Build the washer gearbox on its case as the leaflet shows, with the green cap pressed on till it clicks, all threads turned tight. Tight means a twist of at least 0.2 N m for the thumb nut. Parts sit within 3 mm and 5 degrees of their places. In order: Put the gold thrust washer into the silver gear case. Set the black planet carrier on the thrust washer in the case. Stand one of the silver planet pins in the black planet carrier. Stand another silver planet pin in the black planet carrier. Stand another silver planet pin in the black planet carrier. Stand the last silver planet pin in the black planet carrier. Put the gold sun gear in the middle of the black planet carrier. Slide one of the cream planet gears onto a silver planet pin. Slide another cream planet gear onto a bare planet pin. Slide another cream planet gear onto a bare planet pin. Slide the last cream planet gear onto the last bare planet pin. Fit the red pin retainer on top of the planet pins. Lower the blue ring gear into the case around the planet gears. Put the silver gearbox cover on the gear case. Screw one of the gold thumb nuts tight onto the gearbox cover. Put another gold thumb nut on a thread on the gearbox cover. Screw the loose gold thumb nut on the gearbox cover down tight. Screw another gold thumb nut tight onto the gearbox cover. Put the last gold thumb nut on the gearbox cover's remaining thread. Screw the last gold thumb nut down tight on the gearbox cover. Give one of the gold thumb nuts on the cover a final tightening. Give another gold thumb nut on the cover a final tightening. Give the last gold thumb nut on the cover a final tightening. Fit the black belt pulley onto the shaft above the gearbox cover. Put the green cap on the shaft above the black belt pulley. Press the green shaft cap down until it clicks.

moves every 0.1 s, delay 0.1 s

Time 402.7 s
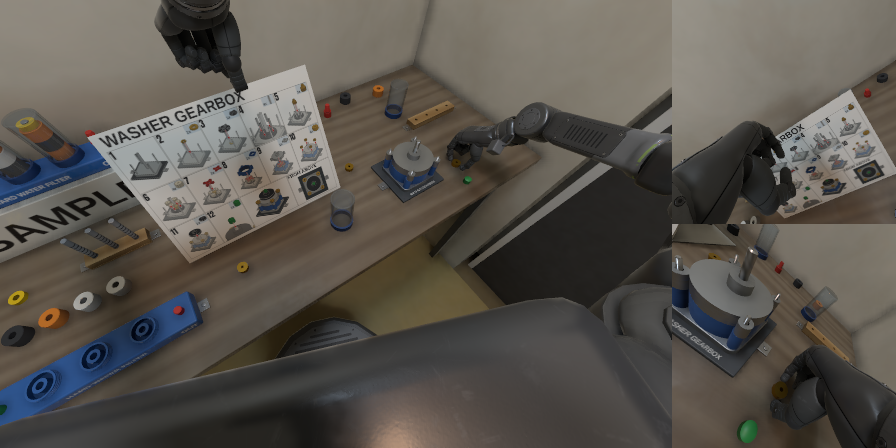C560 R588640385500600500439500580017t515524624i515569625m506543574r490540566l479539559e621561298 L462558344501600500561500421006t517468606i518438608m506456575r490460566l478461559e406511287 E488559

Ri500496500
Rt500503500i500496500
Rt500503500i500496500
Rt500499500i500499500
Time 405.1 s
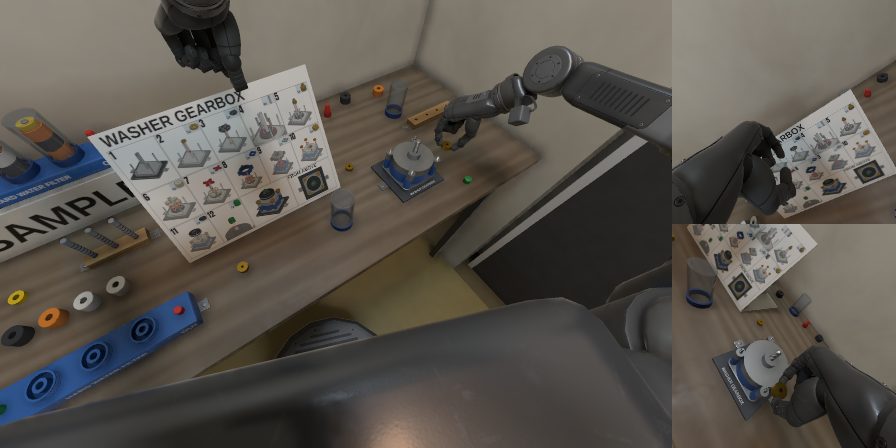C560 R567612374500600501413500549010t515528624i516563625m507544567r490541560l478541554e624553296 L462558344501600500561500421006t517468606i518438608m506456575r490460566l478461559e406511287 E488559

R499509498
hold
hold
R499498499
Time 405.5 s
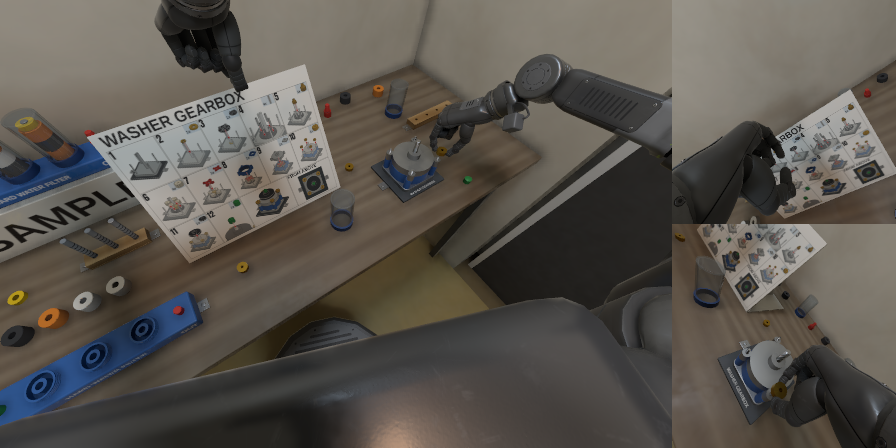C560 R566616373500600500412500547010t516528624i516563625m507544566r490542559l478541554e623554296 L462558344501600500561500421006t517468606i518438608m506456575r490460566l478461559e406511287 E488559

hold
R499501500
R500504500500500501500
R500505500
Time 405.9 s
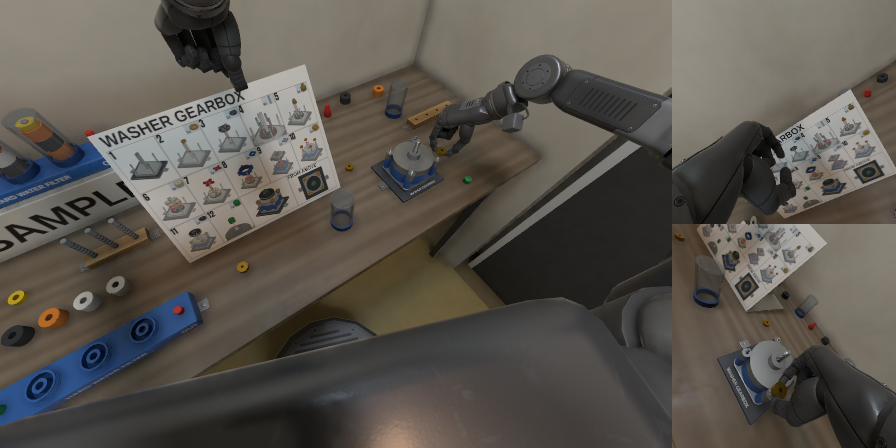C560 R566617373500600500412500547010t516528624i516563625m507544566r490542559l478541554e623554297 L462558344501600500561500421006t517468606i518438608m506456575r490460566l478461559e406511287 E488559

R499504500e499498502
R499503499
R499502499
R499501499
